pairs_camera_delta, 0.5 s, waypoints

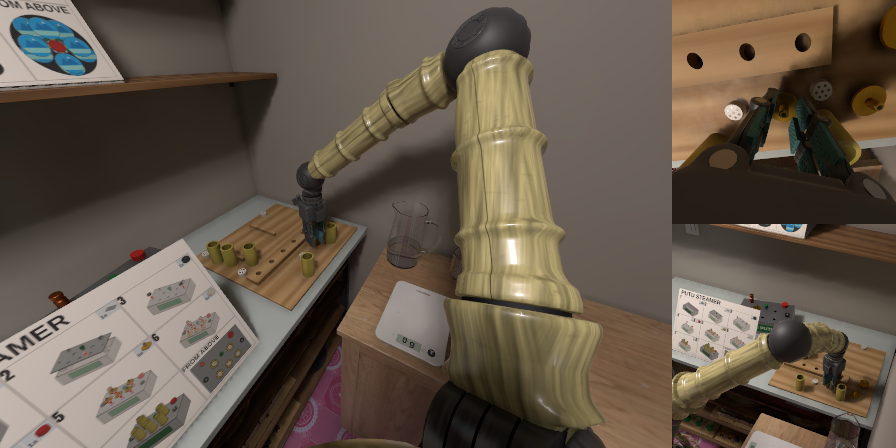R -75 48 862, 0 83 56, 80 -33 49, 26. Base. Camera 573, 0 -83 -56

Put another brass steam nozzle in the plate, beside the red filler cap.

position x=+0 y=+2 z=+1 rotation rx=+0.1 ry=+0.1 rz=+0.1 grip=-26 | base forward=+1 left=+0 turn_left=+0.0
